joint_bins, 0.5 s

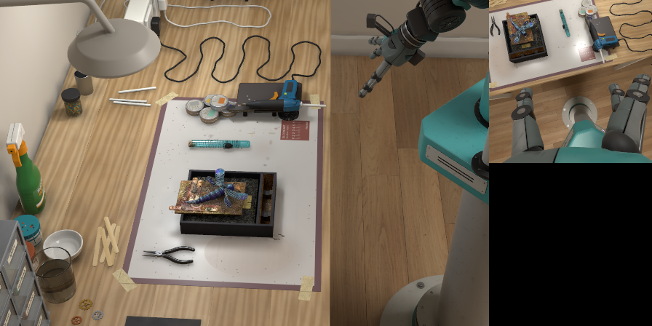R joints -80 -1 145 27 11 124, 208 286 283, 50 28 -82, 55 -83 5, 106, tips 0 -64 122, 19 85 110, 0 62 123, -19 85 110. Camera -700 1372 1338, 57 -46 -68, -65 -76 -3

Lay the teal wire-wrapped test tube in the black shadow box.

170 160 108 103 101 96 216 128 138 128 128 128 128 128 118 128 128 128 128
